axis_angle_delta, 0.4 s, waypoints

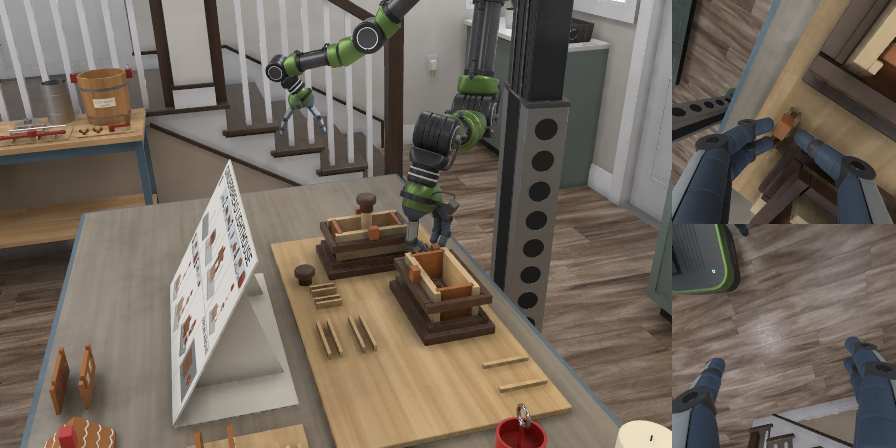R 569 -398 -15, 0 0 -100, 100 0 0, 126, tips 0 -75 146, 12 74 147, -12 74 147. L 278 644 65, -21 -13 -97, 76 61 -25, 22, tips 0 20 145, 12 -19 147, -12 -19 147. Base. Camera 480 1823 699, -1 -90 -44, -100 2 -4

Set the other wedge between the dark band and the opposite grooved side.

right position: 0.0 0.0 0.0
left position: 0.0 0.0 -0.4; gripper: 0.8; thumb: 0.0 -0.8 0.0; index: 0.0 0.3 0.0; middle: 0.0 0.8 0.0
base: 0.0 0.0 0.0
